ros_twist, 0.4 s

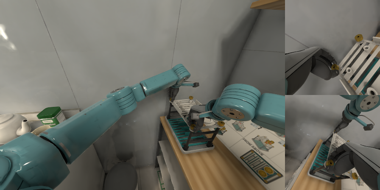R 558 28 185, 0 -1 -100, 89 46 0, 16, tips 14 30 125, 24 61 126, 6 62 125. L 729 184 186, 0 0 -100, -86 -50 0, 16, tips 16 -33 124, 24 -64 125, 5 -62 125. Base. Head 34 29. Camera 186 50 507, 73 48 -49, 55 -83 0

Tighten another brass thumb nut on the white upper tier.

right_twist: {linear: {x: 0.000, y: 0.001, z: 0.001}, angular: {x: 0.00, y: 0.01, z: -1.57}}
right_gripper: {position: 0.001}
right_thumb: {thumb_x: 0.003, thumb_y: 0.008, thumb_z: -0.005}
right_index: {index_x: 0.000, index_y: -0.005, index_z: 0.000}
right_middle: {middle_x: 0.000, middle_y: -0.004, middle_z: -0.002}
left_twist: {linear: {x: 0.000, y: 0.000, z: 0.000}, angular: {x: 0.00, y: 0.01, z: -1.58}}
left_gripper: {position: 0.001}
left_thumb: {thumb_x: 0.000, thumb_y: 0.003, thumb_z: -0.001}
left_index: {index_x: 0.000, index_y: 0.000, index_z: 0.000}
left_middle: {middle_x: 0.000, middle_y: 0.000, middle_z: 0.000}
cmd_vel: {linear: {x: 0.000, y: 0.000}, angular: {z: 0.000}}
head: {pan: 0.00, tilt: 0.00}
